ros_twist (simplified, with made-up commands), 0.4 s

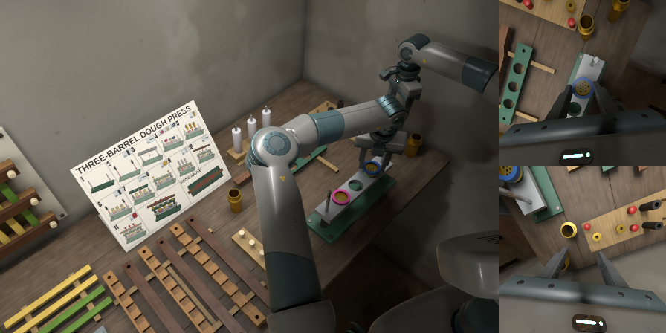R 761 -346 137, 0 1 -100, 100 -7 0, 73. L 598 -178 126, 16 -11 -98, -57 -82 0, 53. Base. Camera -39 345 997, 65 -14 -75, -28 -96 -6

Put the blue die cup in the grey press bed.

right_twist: {linear: {x: 0.000, y: 0.000, z: 0.000}, angular: {x: 0.00, y: 0.00, z: 0.00}}
right_gripper: {position: 0.073}
left_twist: {linear: {x: 0.001, y: 0.005, z: -0.001}, angular: {x: 0.00, y: 0.00, z: 0.00}}
left_gripper: {position: 0.043}
cmd_vel: {linear: {x: 0.000, y: 0.000}, angular: {z: 0.000}}
